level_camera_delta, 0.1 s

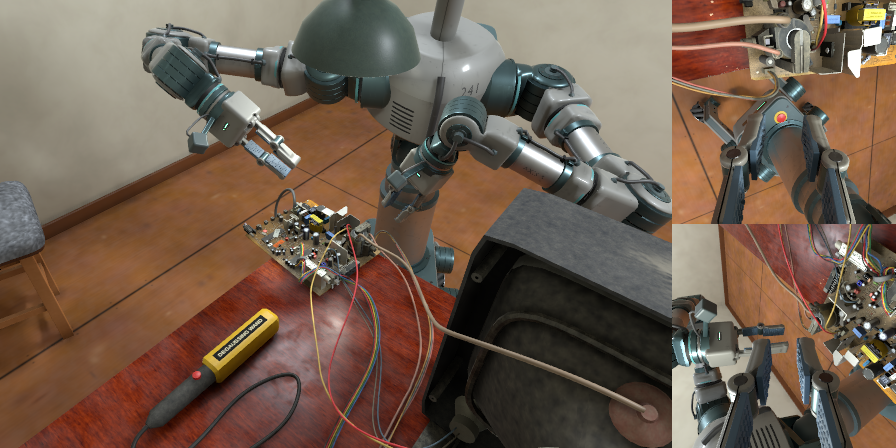R -64 426 651, 78 57 -27, -54 82 19, 20. L 144 536 686, -33 93 18, -60 -35 71, 29. Base. Camera 636, 3 65 76, 100 -5 0

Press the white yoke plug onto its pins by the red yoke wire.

done
